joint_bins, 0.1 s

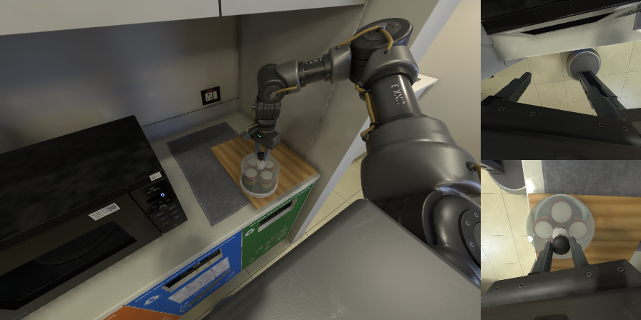R joints 115 47 -128 108 -67 10 -138, 492 -375 1106, 0 -1 -100, 96 27 0, 33. L joints 155 49 -123 135 -76 41 149, 350 329 1321, 0 0 -100, -34 -94 0, 110. Torso joints 889. Base. Head -32 46. Camera 118 -43 1586, 59 -37 -72, -53 -85 0

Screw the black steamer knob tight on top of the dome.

127 128 128 128 129 127 129 3 128 128 128 128 128 128 128 255 128 128 128 128 128 128
